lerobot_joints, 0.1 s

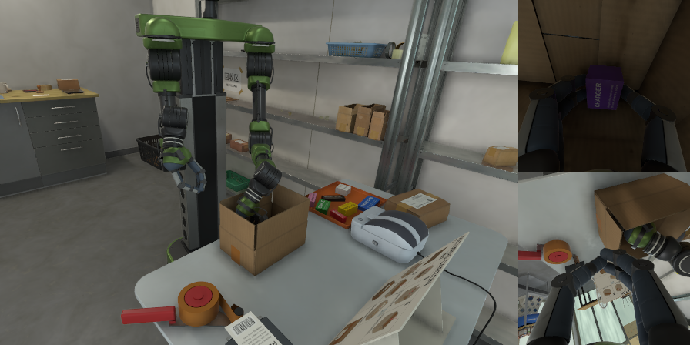R joints 13 4 135 -11 -106 -105, 509 -273 257, 45 38 -81, -20 92 33, 0, tips 0 -4 144, 12 4 146, -12 6 146. L joints -29 28 68 36 -77 130, 540 -120 58, -17 -3 -98, 19 -98 -1, 40, tips 0 29 145, 12 -29 147, -12 -28 147. Torso joints 558. Base. Camera 1298 -577 666, -76 52 -39, 55 84 4
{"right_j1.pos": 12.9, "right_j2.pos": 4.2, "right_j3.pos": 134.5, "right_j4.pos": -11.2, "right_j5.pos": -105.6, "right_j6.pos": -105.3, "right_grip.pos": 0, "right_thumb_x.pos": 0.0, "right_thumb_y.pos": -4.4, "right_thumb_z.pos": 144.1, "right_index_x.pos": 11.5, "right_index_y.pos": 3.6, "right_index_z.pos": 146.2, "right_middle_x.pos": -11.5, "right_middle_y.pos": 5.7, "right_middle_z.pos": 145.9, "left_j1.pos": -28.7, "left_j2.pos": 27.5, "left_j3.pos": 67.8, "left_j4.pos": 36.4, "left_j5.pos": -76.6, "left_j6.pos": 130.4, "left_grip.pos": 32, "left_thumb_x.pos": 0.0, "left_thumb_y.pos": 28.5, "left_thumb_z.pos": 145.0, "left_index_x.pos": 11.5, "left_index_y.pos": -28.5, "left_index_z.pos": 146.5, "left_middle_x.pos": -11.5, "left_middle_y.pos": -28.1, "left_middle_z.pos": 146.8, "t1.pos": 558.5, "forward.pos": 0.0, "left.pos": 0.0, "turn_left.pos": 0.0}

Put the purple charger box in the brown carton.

{"right_j1.pos": 12.9, "right_j2.pos": 4.2, "right_j3.pos": 134.5, "right_j4.pos": -11.2, "right_j5.pos": -105.6, "right_j6.pos": -105.3, "right_grip.pos": 0, "right_thumb_x.pos": 0.0, "right_thumb_y.pos": -3.4, "right_thumb_z.pos": 144.3, "right_index_x.pos": 11.5, "right_index_y.pos": 2.2, "right_index_z.pos": 145.5, "right_middle_x.pos": -11.5, "right_middle_y.pos": 5.8, "right_middle_z.pos": 145.9, "left_j1.pos": -28.7, "left_j2.pos": 27.5, "left_j3.pos": 64.6, "left_j4.pos": 36.9, "left_j5.pos": -73.7, "left_j6.pos": 128.2, "left_grip.pos": 20, "left_thumb_x.pos": 0.0, "left_thumb_y.pos": 21.0, "left_thumb_z.pos": 143.3, "left_index_x.pos": 11.5, "left_index_y.pos": -22.4, "left_index_z.pos": 145.4, "left_middle_x.pos": -11.5, "left_middle_y.pos": -21.0, "left_middle_z.pos": 145.6, "t1.pos": 558.5, "forward.pos": 0.0, "left.pos": 0.1, "turn_left.pos": 0.0}
